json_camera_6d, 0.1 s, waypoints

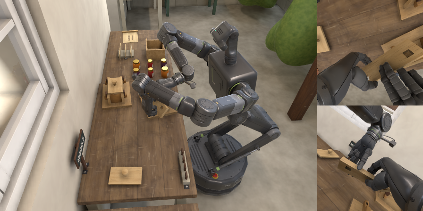R -12 -35 1290, -52 78 34, -73 -20 -66, 9, tips 15 34 124, 24 58 125, 6 58 125, -10 40 64, -21 40 57. L 0 6 1257, 71 17 69, 52 -78 -34, 59, tips 15 -11 124, 24 -84 125, 6 -85 125, -10 -43 56, -22 -41 51. Base. Camera 1035, -1 -72 -69
{"right": {"position": [-0.012, -0.035, 1.290], "rotation": [0.448, 0.591, -0.671, -0.726, -0.197, -0.659], "gripper": 0.009, "thumb": [0.015, 0.034, 0.124], "index": [0.024, 0.058, 0.125], "middle": [0.006, 0.058, 0.125], "ring": [-0.010, 0.040, 0.064], "little": [-0.021, 0.040, 0.057]}, "left": {"position": [0.000, 0.006, 1.257], "rotation": [-0.476, -0.601, 0.642, 0.521, -0.781, -0.344], "gripper": 0.059, "thumb": [0.015, -0.011, 0.124], "index": [0.024, -0.084, 0.125], "middle": [0.006, -0.085, 0.125], "ring": [-0.010, -0.043, 0.056], "little": [-0.022, -0.041, 0.051]}, "base": [0.000, 0.000, 0.000]}

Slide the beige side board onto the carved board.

{"right": {"position": [-0.012, -0.036, 1.289], "rotation": [0.448, 0.591, -0.671, -0.726, -0.197, -0.659], "gripper": 0.000, "thumb": [0.017, 0.054, 0.117], "index": [0.022, 0.048, 0.121], "middle": [0.005, 0.048, 0.121], "ring": [-0.010, 0.040, 0.061], "little": [-0.020, 0.041, 0.055]}, "left": {"position": [0.000, 0.005, 1.258], "rotation": [-0.467, -0.606, 0.643, 0.532, -0.774, -0.344], "gripper": 0.046, "thumb": [0.014, -0.011, 0.124], "index": [0.024, -0.084, 0.126], "middle": [0.006, -0.084, 0.125], "ring": [-0.010, -0.043, 0.055], "little": [-0.021, -0.041, 0.051]}, "base": [0.000, 0.001, 0.001]}
